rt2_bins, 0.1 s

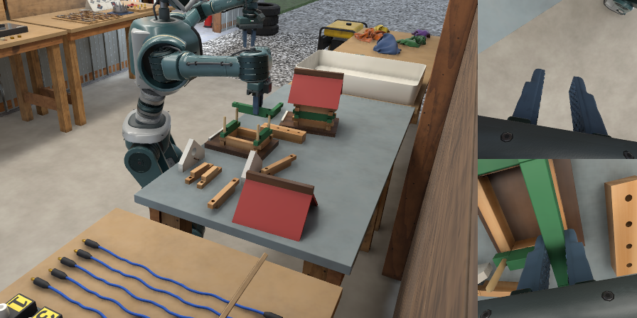R 370 -83 140, 0 1 -100, 50 87 1, 17. L 364 370 282, 0 2 -100, -95 -30 0, 28. Base. Camera 200 -1610 736, 6 88 -47, 100 -5 4

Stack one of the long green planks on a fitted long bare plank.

0 129 128 126 128 130 128 255 128 128 128 128 128 128 190 128 128 128
